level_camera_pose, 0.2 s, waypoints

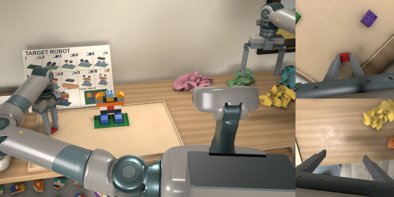R 481 599 1204, 0 100 0, 100 0 -4, 128. L -416 836 1118, 0 100 0, -51 0 -86, 31. Base. Camera 859, 0 52 86, 100 -1 0
R620650551500600500600500496128 L396709529500600500449500414031 B500500500

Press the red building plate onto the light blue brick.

R620650551500600500600500495128 L396706530500600500449500414030
